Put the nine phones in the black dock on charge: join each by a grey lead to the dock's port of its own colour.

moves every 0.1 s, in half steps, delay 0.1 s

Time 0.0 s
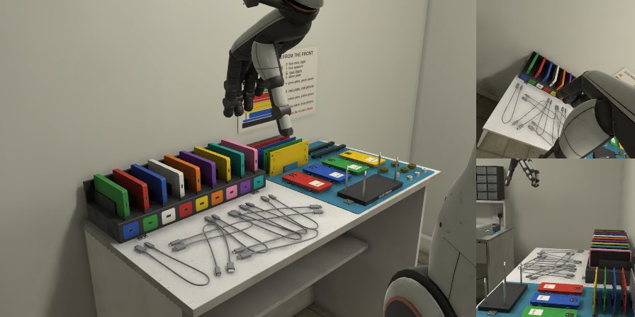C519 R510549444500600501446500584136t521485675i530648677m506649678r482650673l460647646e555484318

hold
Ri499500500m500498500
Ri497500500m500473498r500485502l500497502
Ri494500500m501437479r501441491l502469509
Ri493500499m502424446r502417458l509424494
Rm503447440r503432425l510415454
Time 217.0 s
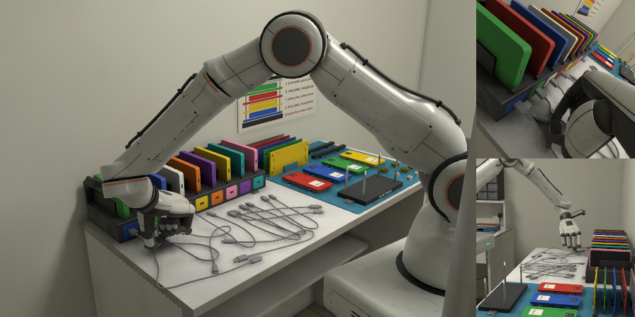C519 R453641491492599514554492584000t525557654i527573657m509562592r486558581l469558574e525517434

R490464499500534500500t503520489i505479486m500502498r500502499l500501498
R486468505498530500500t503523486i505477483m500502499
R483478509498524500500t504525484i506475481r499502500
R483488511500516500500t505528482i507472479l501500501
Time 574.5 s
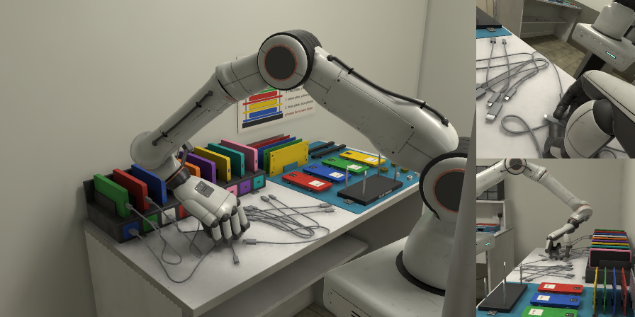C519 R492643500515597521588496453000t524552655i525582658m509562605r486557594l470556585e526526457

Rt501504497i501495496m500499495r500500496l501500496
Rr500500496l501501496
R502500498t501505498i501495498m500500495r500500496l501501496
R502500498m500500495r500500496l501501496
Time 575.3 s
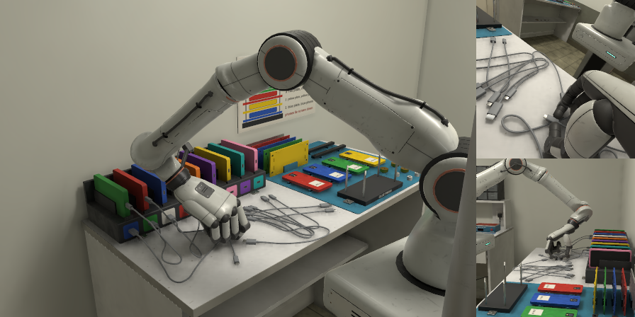C519 R493643500515597521588496453000t525552653i526581656m509561595r486557584l470558576e526527457

Rt500505499m500501497r500501497l500501497
Rm500501497r500502498
Rm500502498r499502498
Rm500502498l500501499
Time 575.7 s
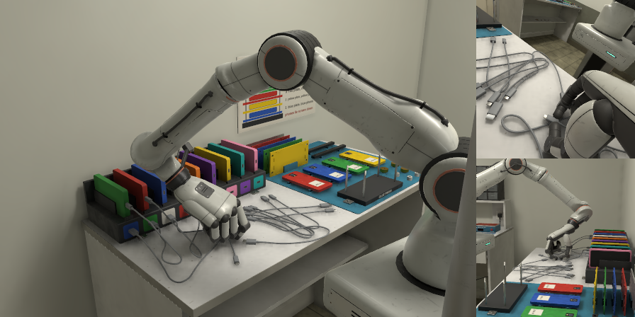C519 R492643500515597521588496453000t525552653i526581656m509562590r486559581l469559573e526527457

Rr499502499
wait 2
R504500498
R504496498t500505498i501494497
R502490500
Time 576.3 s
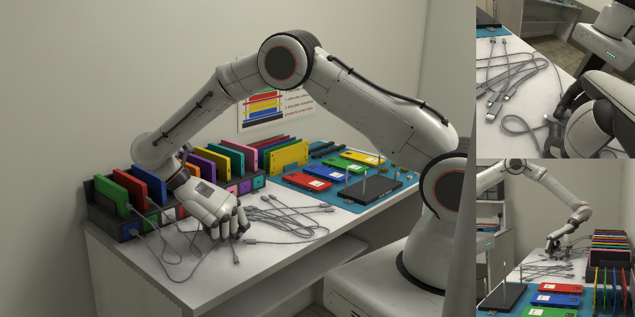C519 R493643500515597521588496453000t525552654i526581656m509564589r485561580l469560572e526527457

R502484500t501505498i501495498
R502476500495496508500t500503499i500497499
R500470500491492517500t500502499i500498499m500499502r500500501l501499501
R498466500490490527500i500497499m500499503r500499502l501499502
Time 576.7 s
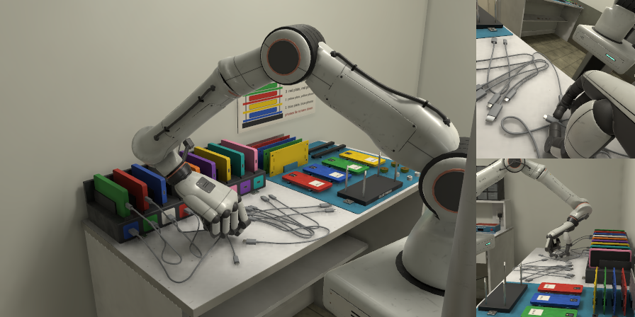C519 R492640500511598519589498455000t524552654i526581656m509564589r485561580l469560572e528524456

R496468498487492531500t501503499i501496498
R496468500487490531500
R494470500489488533500
R494474500491488533500t501504498m500500499r500501499
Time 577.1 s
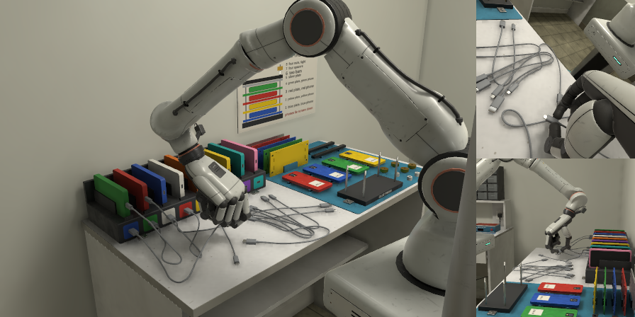C519 R490633500488599510591515462000t524552654i526581656m509563592r486560582l469559574e538512454

R494476500493488532500t501505498i501495498r500501498l500500499
R492478499495488532500t501506498m500501498
R492480497497486532500t500505499r500501498
R494482500499484532500t501505498
